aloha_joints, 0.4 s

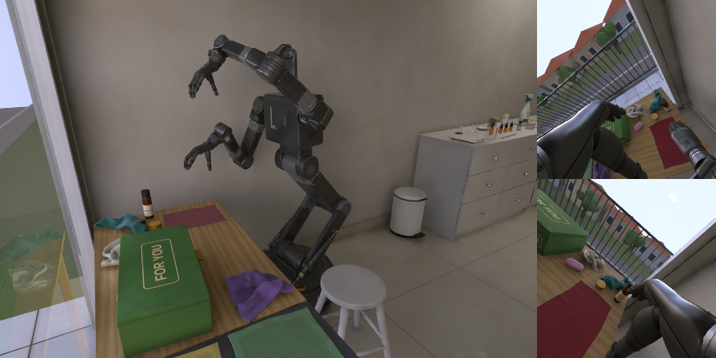R joints 18 13 -20 130 -2 -92 24, 461 -153 923, 26 0 -97, 97 0 26, 96, tips 15 -12 123, 21 106 124, 4 106 125, -13 107 122, -28 104 102. L joints 131 2 -82 78 -90 98 -104, 430 -85 1278, 0 0 -100, -100 0 0, 96, tips 15 12 123, 21 -106 124, 4 -106 125, -13 -107 122, -28 -104 102. Torso joints 297. Base. Camera 1020 1271 1419, -53 -77 -35, -82 57 -1
[2.289, 0.042, -1.434, 1.368, -1.567, 1.713, -1.812, 1.00, 0.015, 0.012, 0.123, 0.021, -0.106, 0.124, 0.004, -0.106, 0.125, -0.013, -0.107, 0.122, -0.028, -0.104, 0.102, 0.319, 0.229, -0.355, 2.263, -0.032, -1.599, 0.420, 1.00, 0.015, -0.012, 0.123, 0.021, 0.106, 0.124, 0.004, 0.106, 0.125, -0.013, 0.107, 0.122, -0.028, 0.104, 0.102, 0.297, 0.000, 0.000, 0.000]

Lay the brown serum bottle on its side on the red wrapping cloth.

[2.291, 0.044, -1.433, 1.373, -1.566, 1.714, -1.808, 1.00, 0.015, 0.012, 0.123, 0.021, -0.106, 0.124, 0.004, -0.106, 0.125, -0.013, -0.107, 0.122, -0.028, -0.104, 0.102, 0.317, 0.229, -0.356, 2.268, -0.034, -1.600, 0.421, 1.00, 0.015, -0.012, 0.123, 0.021, 0.106, 0.124, 0.004, 0.106, 0.125, -0.013, 0.107, 0.122, -0.028, 0.104, 0.102, 0.297, 0.022, -0.004, 0.002]
